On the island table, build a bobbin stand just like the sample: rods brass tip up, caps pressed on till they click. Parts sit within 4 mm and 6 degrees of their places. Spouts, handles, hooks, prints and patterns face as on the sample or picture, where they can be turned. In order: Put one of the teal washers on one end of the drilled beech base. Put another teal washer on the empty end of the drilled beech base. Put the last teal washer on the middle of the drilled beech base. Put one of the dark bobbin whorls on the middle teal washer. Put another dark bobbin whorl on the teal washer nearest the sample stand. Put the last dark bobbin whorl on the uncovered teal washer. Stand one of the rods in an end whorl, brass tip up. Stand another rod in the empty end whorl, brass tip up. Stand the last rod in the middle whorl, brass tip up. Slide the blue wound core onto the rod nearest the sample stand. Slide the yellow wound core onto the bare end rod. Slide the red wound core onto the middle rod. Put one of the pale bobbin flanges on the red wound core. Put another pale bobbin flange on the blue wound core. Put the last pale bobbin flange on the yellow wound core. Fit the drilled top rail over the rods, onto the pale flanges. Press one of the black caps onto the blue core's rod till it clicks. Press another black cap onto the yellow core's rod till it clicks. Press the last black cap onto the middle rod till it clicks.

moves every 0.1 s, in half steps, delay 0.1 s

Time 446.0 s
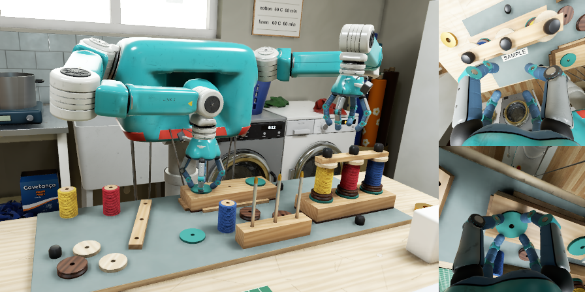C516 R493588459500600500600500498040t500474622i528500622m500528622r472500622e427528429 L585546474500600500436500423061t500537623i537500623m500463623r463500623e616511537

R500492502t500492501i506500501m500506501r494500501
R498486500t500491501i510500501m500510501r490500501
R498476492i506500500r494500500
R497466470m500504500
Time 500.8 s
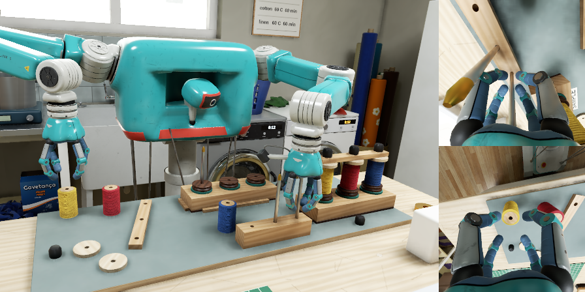C516 R417574436500600499586500448050t500468623i532500623m500532623r468500623e350503459 L549583426500600500430500572022t500518623i518500623m500482623r482500623e579523491

L500508502
hold
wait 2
Lt500495500i495500500m500505500r505500500
L500504502
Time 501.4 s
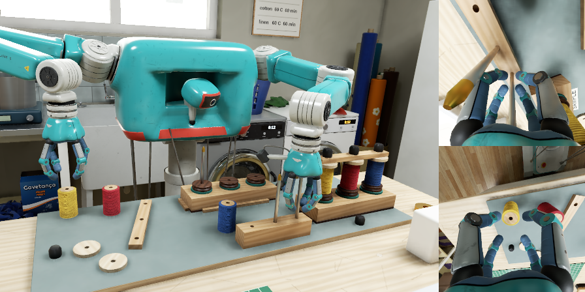C516 R417574436500600499586500448050t500468623i532500623m500532623r468500623e350503458 L549583425500600500430500572022t500518623i518500623m500482623r482500623e579523491

Lt500495500i495500500m500505500
Lt500495500i494500500m500505500r505500500
Lt500495500i494500500m500505500r505500500
Lt500495500i494500500m500505500r505500500
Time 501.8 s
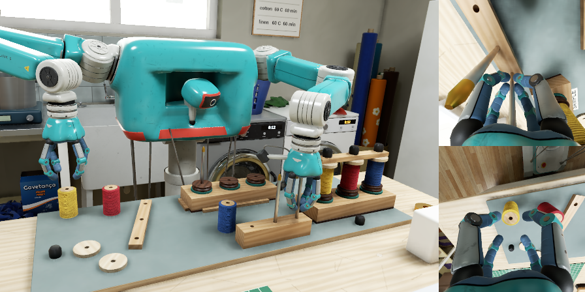C516 R417574436500600499586500448050t500468623i532500623m500532623r468500623e350503458 L549583425500600500430500572010t500511623i512500624m500487623r488500623e579523491

Lt500495500i494500500m500506500r505500500
Lt500499500i494500500m500506500r501500500
Lt500496498i494500497m500506497r506500497
Lt500489493i485500490m500514490r515500490
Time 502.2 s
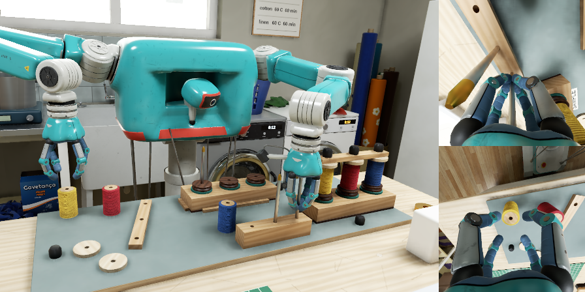C516 R417574436500600499586500448050t500468623i532500623m500532623r468500623e350503459 L549582425500600500430500572005t500509624i508500625m500491625r490500624e579523491

Lt500483489i477500483m500522484r523500484
Lt500482488i476500481m500523482r524500482
Lt500483489i477500483m500523484r523500484
Lt500484489
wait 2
L502496502
L502486502
L502468502t500486491i480500486m500520487r520500487
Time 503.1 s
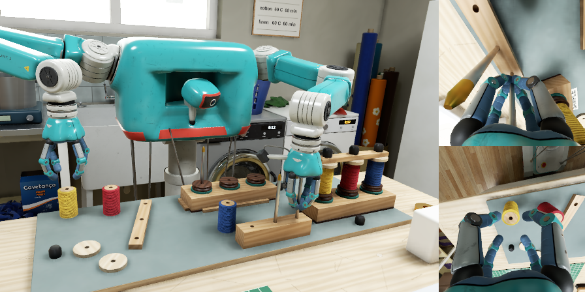C516 R417574436500600500586500448050t500468623i532500623m500532623r468500623e350503459 L549582426500600500430500572002t500507623i507500623m500492623r492500623e579523491

L500450504t500489493i484500489m500516490r517500490
L500442508500502500500i483500489
L498446512500506500500
L491460530500514500500
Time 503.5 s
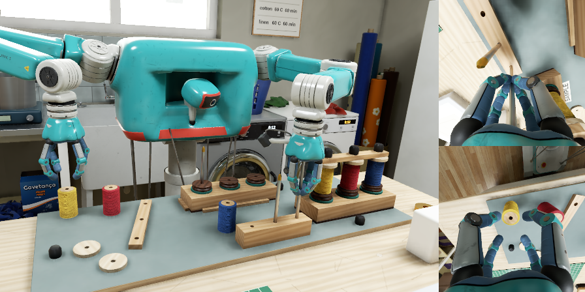C516 R417574436500600500586500448050t500468623i532500623m500532623r468500623e350503459 L549573426500600500431500573002t500508623i507500623m500492623r492500623e580519491

L485474550500524500500
L480484564500530500500
L478488567500534500500
L478488569500536500500
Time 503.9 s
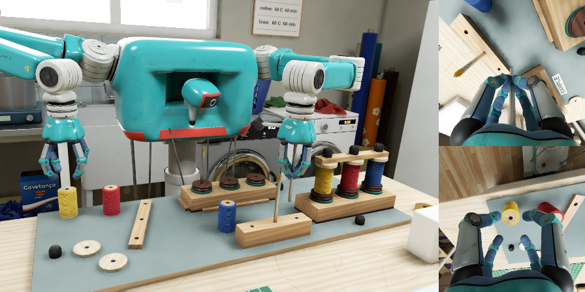C516 R417574436500600500586500448050t500468623i532500623m500532623r468500623e350503459 L546568435500600500444500583002t500508623i507500623m500492623r492500623e587515495

L478488571500536500500
L478488571500536500500t500488492i482500487m499518488r518500488
L478490569502536500500
L478490569502534500500i482501488
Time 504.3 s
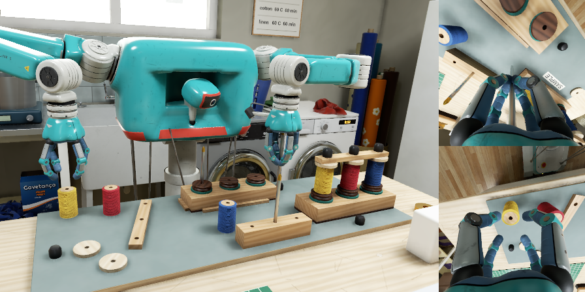C516 R417574436500600500586500448050t500468623i532500623m500532623r468500623e350503459 L541566452500600499472501596002t500508623i507500623m500492623r492500623e593514501

L478488567500532500500
L480490560500530500500
L485492548502524500500
L491498532502516500500
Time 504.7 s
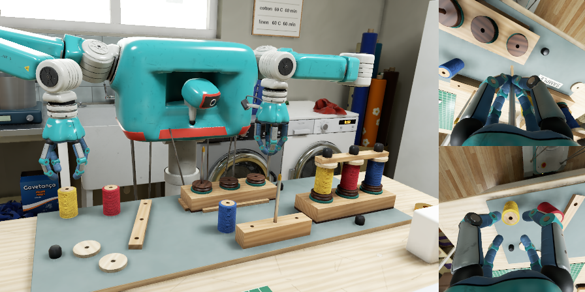C516 R417574436500600500586500448050t500468623i532500623m500532623r468500623e350503459 L536564466500600499495501600002t500508623i507500623m500492623r492500623e597513504

L493502520500510500500
hold
hold
hold
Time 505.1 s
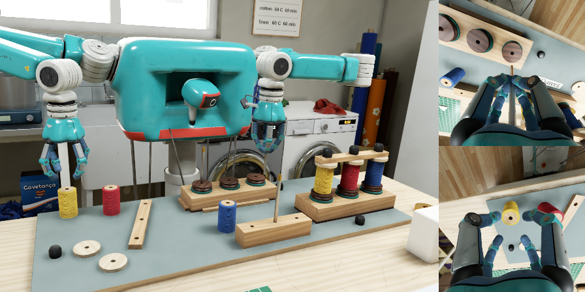C516 R417574436500600500586500448050t500468623i532500623m500532623r468500623e350503459 L535565469500600500502500600002t500508623i507500623m500492623r492500623e597514505

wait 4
L498498504
L494500508
L492502510
L492502510
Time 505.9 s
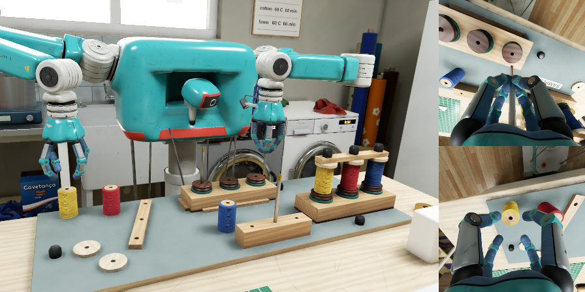C516 R417574436500600500586500448050t500468623i532500623m500532623r468500623e350503459 L534565470500600500501500600002t500508623i507500623m500492623r492500623e597514505

L494502508
L494502508
L492502510
L492502510
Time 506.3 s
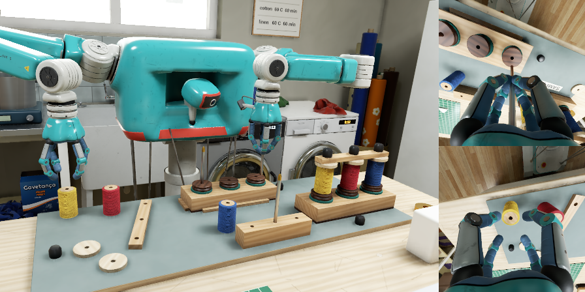C516 R417574436500600500586500448050t500468623i532500623m500532623r468500623e350503459 L533566471500600500501500600002t500508623i507500623m500492623r492500623e597515504

L494502508
L494502508
L492502510t500488493i482501488m499518488r518501488
L492502510i482501488m499518488r518501488
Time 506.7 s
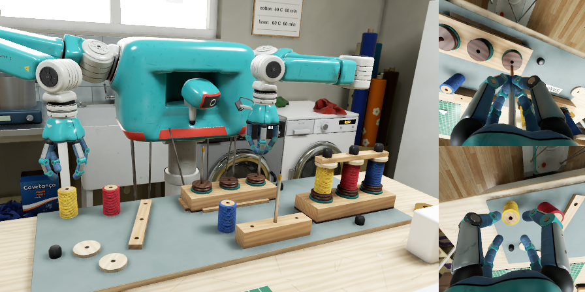C516 R417574436500600500586500448050t500468623i532500623m500532623r468500623e350503459 L531567473500600500501500600002t500508623i507500623m500492623r492500623e596515504

L494502508i482501488m499518488r518501488
L496506504i482501488m499518488r518501488
L498508502i482501488m499518488r518501488
L500508502i482501488m499518488r518501488
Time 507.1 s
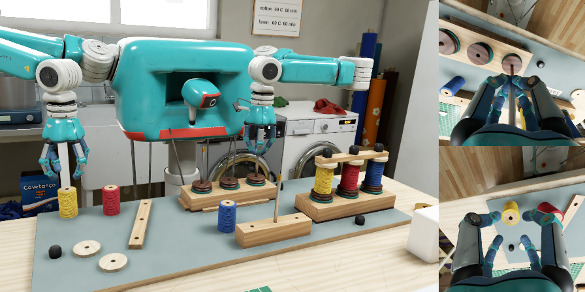C516 R417574436500600500586500448050t500468623i532500623m500532623r468500623e350503459 L530569475500600500501500600002t500508623i507500623m500492623r492500623e596516503

L500508502i482502488m499518488r518502488
L500508502i482502488m499518488r518502488
L500508500i482502488m499518488r518502488
L500508500i482502488m499518488r518502488
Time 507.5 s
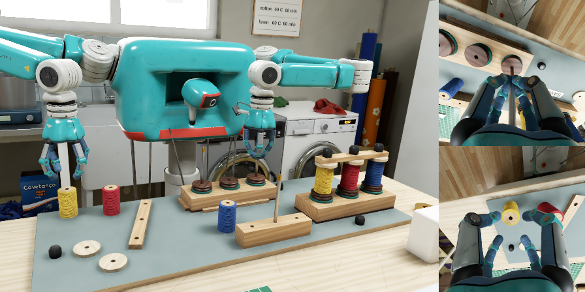C516 R417574436500600500586500448050t500468623i532500623m500532623r468500623e350503459 L530571475500600500501500600002t500508623i507500623m500492623r492500623e596518503

L500506502i482502488m499518488r518502488
Li482502488m499518488r518502488
Li482502488m499518488r518502488
Li482502488m499518488r518502488
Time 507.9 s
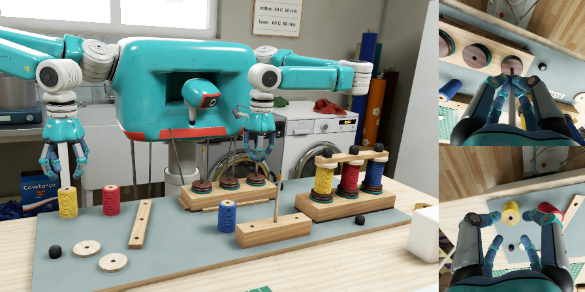C516 R417574436500600500586500448050t500468623i532500623m500532623r468500623e350503459 L530573475500600500501500600002t500508623i507500623m500492623r492500623e596519503

Li482502488m499518488r518502488
Li482502488m499518488r518502488
Li482502489m499518488r518502488
Li482502489m499518488r518502488
Li482502488m499518488r518502488
Li482502488m499518488r518502488
Li481502487m499519487r519502487
Lt500487492i481502487m499519487r519502487
L500498498i480502487m499520487r520502487
Lt500486492i480502486m499520486r520502486
Li479502486m499520486r521502486
L500500502i479502485m499521485r521502485
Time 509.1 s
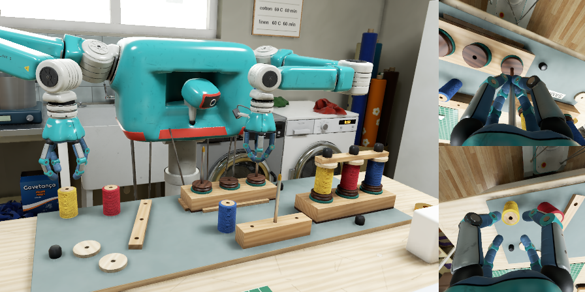C516 R417574436500600500586500448050t500468623i532500623m500532623r468500623e350503459 L530573474500600500501500600002t500508623i507500623m500492623r492500623e596519503

L500504502t500486491i479502485m499521485r522502485
L500508502t500485491i478502485m499522485r522502485
L498508502t500485490i478502484m499522484r522502484
L498508500500500502500i478502484m499522484r523502484
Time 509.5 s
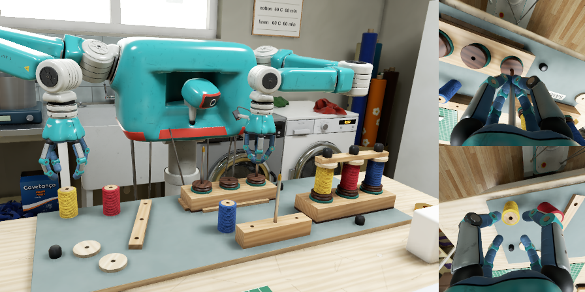C516 R417574436500600499586500448050t500468623i532500623m500532623r468500623e350503459 L530574474500600500501500600002t500508623i507500623m500492623r492500623e596519503

L500510500i477502483m499523483r523502483
L500512500t500484490i478502484m499523484r524502483
L498514500i478502484m499523484r524502483
L498516502i477502484m499523484r523502483
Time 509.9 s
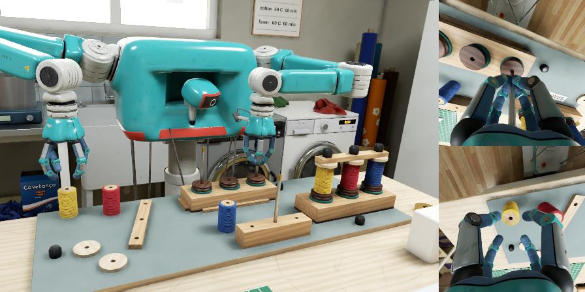C516 R417574436500600499586500448050t500468623i532500623m500532623r468500623e350503459 L530576474500600500501500600002t500507623i507500623m500492623r492500623e596520504

L500516502i478502484m499522484r523502483
L500516502i478503484m499523484r523503484
L500518502i478503484m499523484r523503484
L500518502i477503484m498523484r523503484
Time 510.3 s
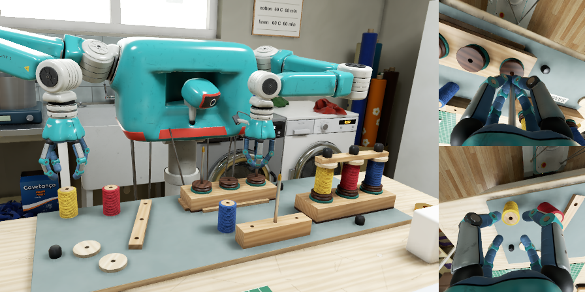C516 R417574436500600499586500448050t500468623i532500623m500532623r468500623e350503459 L530578474500600500501500600002t500507623i507500623m500492623r492500623e596522504

L498518502i478503484m498523484r523503484
L498518502i478503484m498523484r523503484
L500518502i478503484m498523484r523503484
L500518502i478503484m498523484r523503484
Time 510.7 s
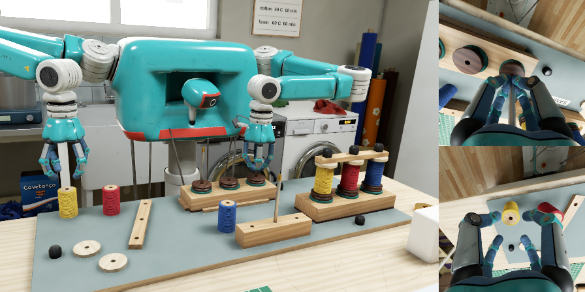C516 R417574436500600499586500448050t500468623i532500623m500532623r468500623e350503458 L530580474500600500501500600002t500507623i507500623m500492623r492500623e596523504

L498518502i478503484m498523484r523503484
L498518502i478503484m498523484r523503484
L500520502t499484490i478503484m498522484r523503483
L500524502t500484489i477500483r523500484
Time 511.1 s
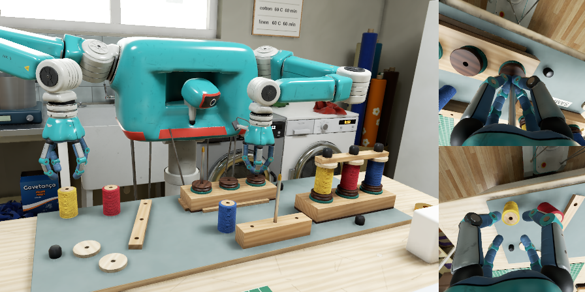C516 R417574436500600499586500448050t500468623i532500623m500532623r468500623e350503459 L530582474500600499501501600002t500507623i507500623m500492623r492500623e596524504

L500530502
L500534502
L500498500500500500500
hold
hold
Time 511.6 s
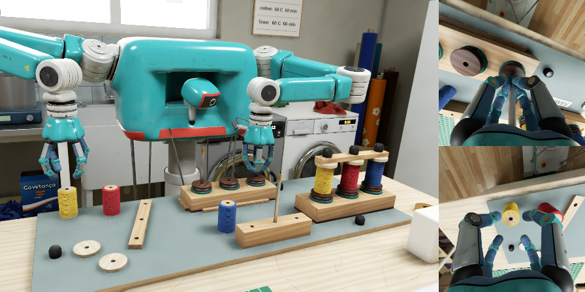C516 R417574436500600499586500448050t500468623i532500623m500532623r468500623e350503458 L530582474500600499501501600002t500507623i507500623m500492623r492500623e596524504

L500500502500500500500
hold
hold
L498500502t500488493i483500489m500516489r517500489
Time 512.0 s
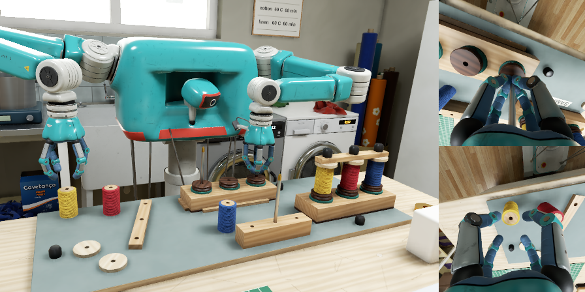C516 R417574436500600499586500448050t500468623i532500623m500532623r468500623e350503459 L530582474500600500501500600002t500507623i507500623m500492623r492500623e596524504

L498498502t500496498i495500497m500505497r505500497
Lt500501500i501500500m500499500r499500500
L500494502
L500486502t500501500i501500500m500499500r499500500
L500472502t500502499i502500499m500498499r498500499
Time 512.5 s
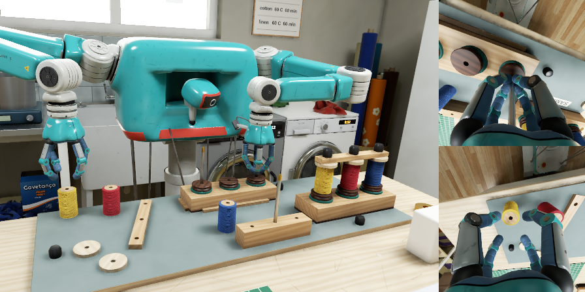C516 R417574436500600500586500448050t500468623i532500623m500532623r468500623e350503459 L530581474500600500501500600006t500509623i509500623m500490623r489500623e596524504

L500446502500500500500t500508499i509500499m500492499r492500499
L500424500t500508500m500492500
L502408496500498500500i507500500m500494500r494500500
L502398488500494500500i504500501m500497501
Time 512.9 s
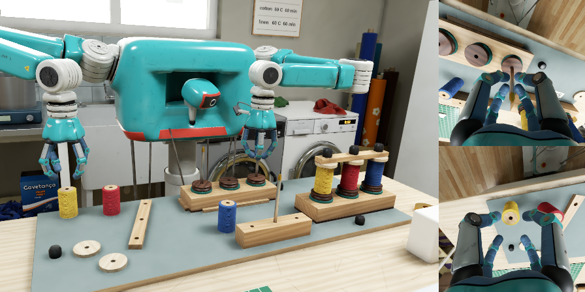C516 R417574436500600500586500448050t500468623i532500623m500532623r468500623e350503459 L530568474500600500501500600019t500516623i515500622m500484623r484500622e596518503

L503414472502488500500
L503436456502482500500
L506454436500474500500
L508468420500466498500
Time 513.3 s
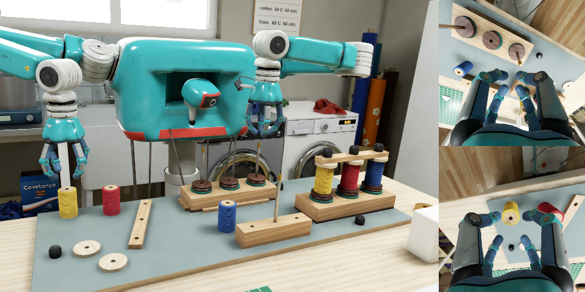C516 R417574436500600499586500448050t500468623i532500623m500532623r468500623e350503459 L531551466499600500490500600022t500518623i518500623m500482623r482500623e594507502

L508484412500464498500
L506498412500464500500
L508506414498464500500
L508510412498462500500
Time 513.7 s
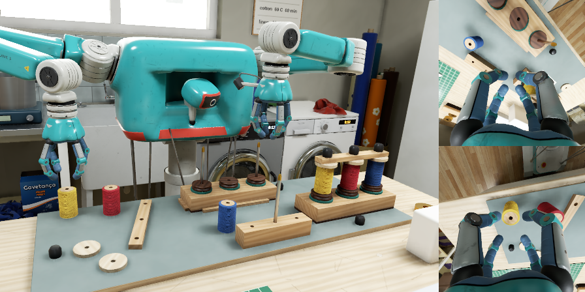C516 R417574436500600499586500448050t500468623i532500623m500532623r468500623e350503459 L533549447499600501463499593022t500518623i518500623m500482623r482500623e587505496

L506512412500462500500
L506512414500464498500
L506514424498468498500
L506514440498474500500
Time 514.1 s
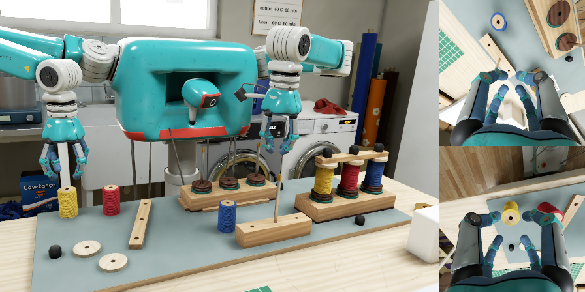C516 R417574436500600499586500448050t500468623i532500623m500532623r468500623e350503459 L535552430499600501441499581022t500518623i518500623m500482623r482500623e575506489

L505514462498484500500
L503514480498492500500
L500508494
L500502500
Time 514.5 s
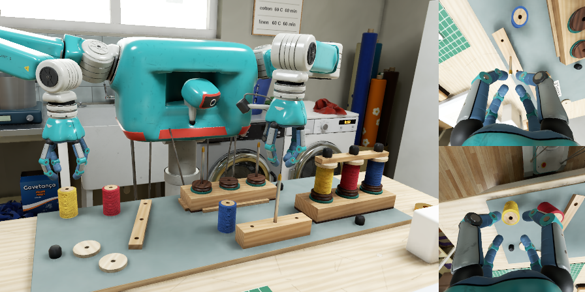C516 R417574436500600499586500448050t500468623i532500623m500532623r468500623e350503459 L536555420499600500431499572022t500518623i518500623m500482623r482500623e567508485

hold
hold
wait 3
L500506500
L500518500
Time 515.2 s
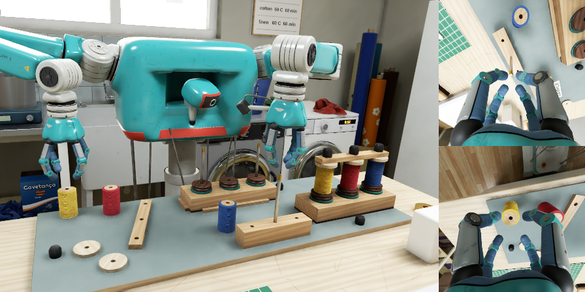C516 R417574436500600500586500448050t500468623i532500623m500532623r468500623e350503459 L536556420499600500431499572022t500518623i518500623m500482623r482500623e567508485

L500538500
L498554500
L498566502
L500568502
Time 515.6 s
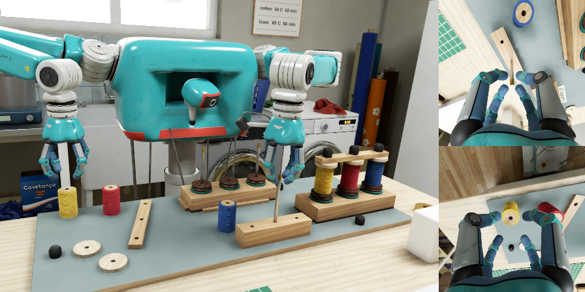C516 R417574436500600500586500448050t500468623i532500623m500532623r468500623e350503459 L536566420499600500431499572022t500518623i518500623m500482623r482500623e567513485

L498562502
L498552502
L500540502
L500532502
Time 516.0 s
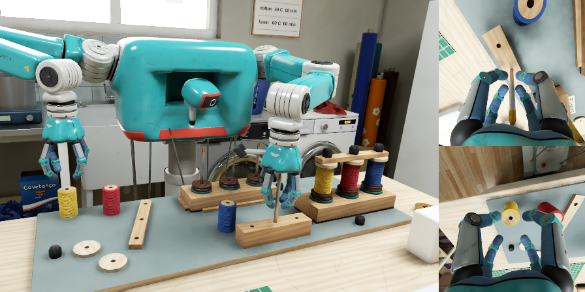C516 R417574436500600500586500448050t500468623i532500623m500532623r468500623e350503459 L536580420500600500431500572022t500518623i518500623m500482623r482500623e567520485

L500520500
L498510500
L500510502
hold
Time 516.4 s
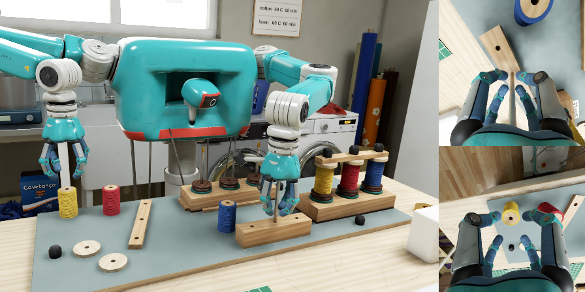C516 R417574436500600499586500448050t500468623i532500623m500532623r468500623e350503459 L536583419500600500431500572022t500518623i518500623m500482623r482500623e566522485

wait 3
L502506504t500495500i495500500m500505500r504500501
L502504504
Lt500495500i495500500m500506500
Lt500495500i494500500m500506500r506500500
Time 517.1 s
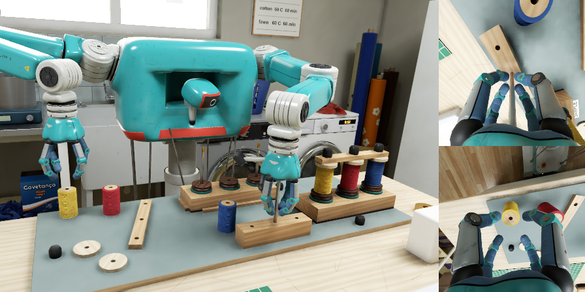C516 R417574436500600500586500448050t500468623i532500623m500532623r468500623e350503458 L536583419500600500431500572015t500514623i514500623m500485624r484500624e566522485

Lt500495500i495500500m500506500r506500500
Lt500495500i494500500m500506500r506500500
Lt500495499i494500499m500506499r506500499
Lt500499499i494500499m500502499r507500499
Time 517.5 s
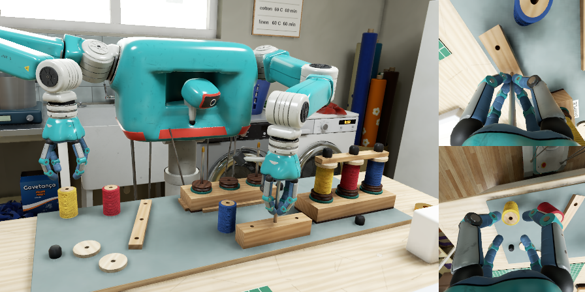C516 R417574436500600499586500448050t500468623i532500623m500532623r468500623e350503458 L536583420500600500431500572005t500509624i509500624m500491624r490500624e566522485

Lt500495497i494500496m500507496r507500496
Lt500489493i485500490m500516489r516500490
Lt500483490i477500483m500524483r523500483
Lt500483489i476500482m500525482r524500482
Li477500483m500524483
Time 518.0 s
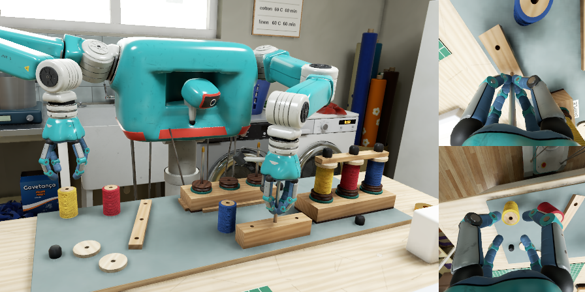C516 R417574436500600499586500448050t500468623i532500623m500532623r468500623e350503459 L536583420500600500431500572002t500508623i507500623m500492623r492500623e566522485

Li477500484
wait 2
L500496502
L500486502
L500468502
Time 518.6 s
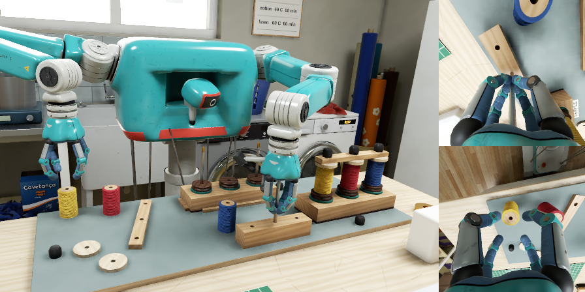C516 R417574436500600500586500448050t500468623i532500623m500532623r468500623e350503459 L536582420500600500431500572002t500508623i507500623m500493623r492500623e566522485

L500450502
L498442506
L496446512500504500500
L487460530500516500500
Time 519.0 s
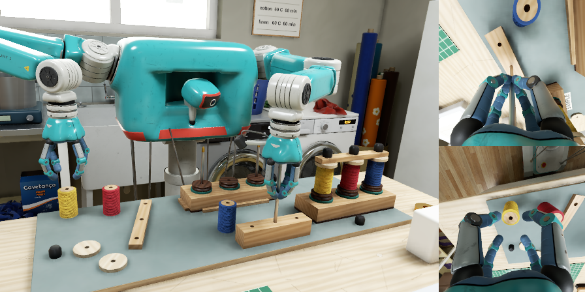C516 R417574436500600500586500448050t500468623i532500623m500532623r468500623e350503459 L536572420499600500431500572002t500508623i507500623m500492623r492500623e567518485

L479474547500524500500
L474484559500530500500
L472488565500534500500
L470490567500536500500
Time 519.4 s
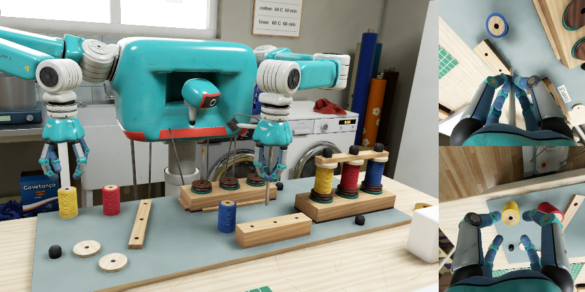C516 R417574436500600500586500448050t500468623i532500623m500532623r468500623e350503459 L531568431500600500446500584002t500508623i507500623m500492623r492500623e574514488

L468490567502536500500
L468488567502536500500
L470488567500534500500
L470488567500534500500
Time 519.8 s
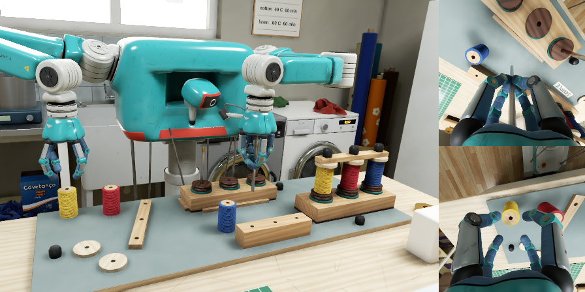C516 R417574436500600500586500448050t500468623i532500623m500532623r468500623e350503459 L524566445500600500472500596002t500508623i507500623m500492623r492500623e579513490

L472490563500534500500
L475490555500530500500
L479492545502524500500
L485498532502516500500
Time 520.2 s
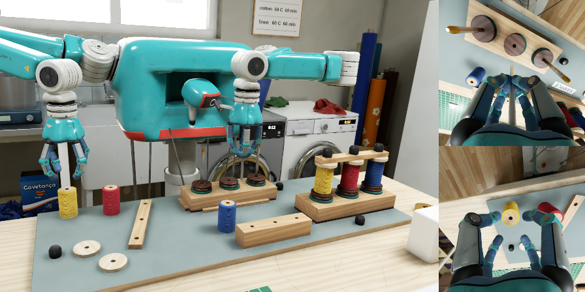C516 R417574436500600500586500448050t500468623i532500623m500532623r468500623e350503459 L518564458500600500495500600002t500508623i507500623m500492623r492500623e582512492

L492502518500508500500
L496500508500504500500
hold
hold
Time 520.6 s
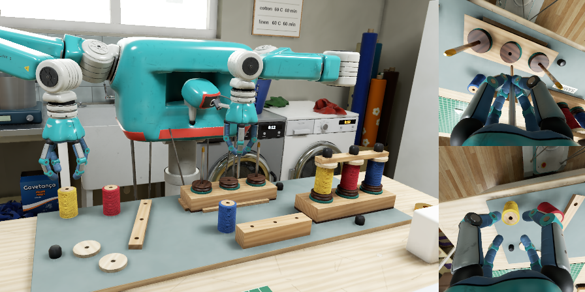C516 R417574436500600500586500448050t500468623i532500623m500532623r468500623e350503459 L517565461500600500502500600002t500508623i507500623m500492623r492500623e581512492

hold
L500498502
Li477500483m501523484r523500483
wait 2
L498498502
L494500504
L492502508
L492502508
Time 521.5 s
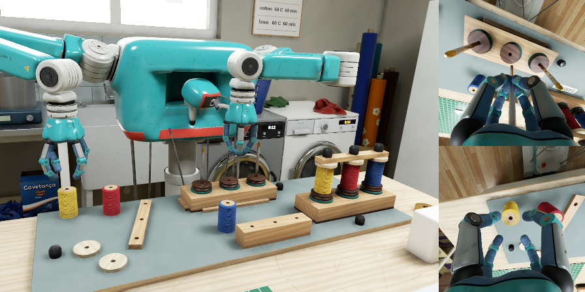C516 R417574436500600500586500448050t500468623i532500623m500532623r468500623e350503459 L516565462500600500501500600002t500508623i507500623m500492623r492500623e581513492

L492502508
L490502508
L490502508
L492502506
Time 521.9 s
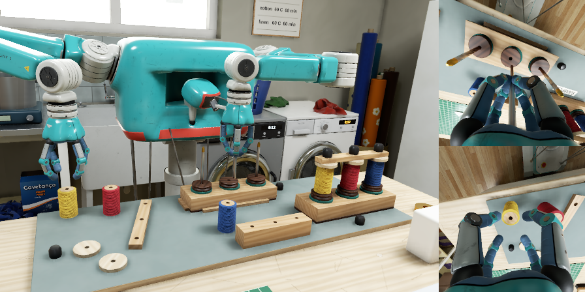C516 R417574436500600500586500448050t500468623i532500623m500532623r468500623e350503459 L514566463500600500501500600002t500508623i507500623m500492623r492500623e580513491

L494502506
L492502508
L492502508
L492502508
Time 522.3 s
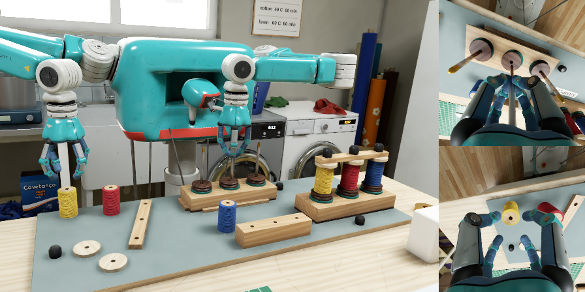C516 R417574436500600500586500448050t500468623i532500623m500532623r468500623e350503459 L513567464500600500501500600002t500508623i507500623m500492623r492500623e579514490

L492504506
L496506504
L500506502
L502508504
